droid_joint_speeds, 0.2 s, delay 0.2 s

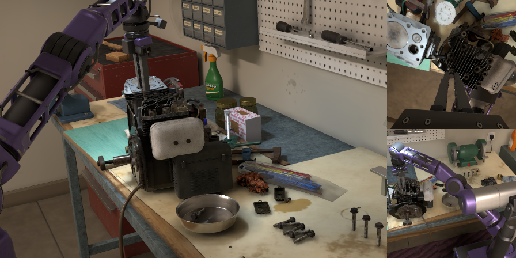R joints -34 55 30 28 -25 95 -143, 518 451 271, 5 6 -100, 20 -98 -4, 12. Torso joints 117. Camera 34 -1009 663, 37 87 -32, 91 -41 -7

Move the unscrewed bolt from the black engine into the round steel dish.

[0.05, -0.11, 0.13, 0.09, -0.10, -0.05, 0.32, 1.00, 0.004]
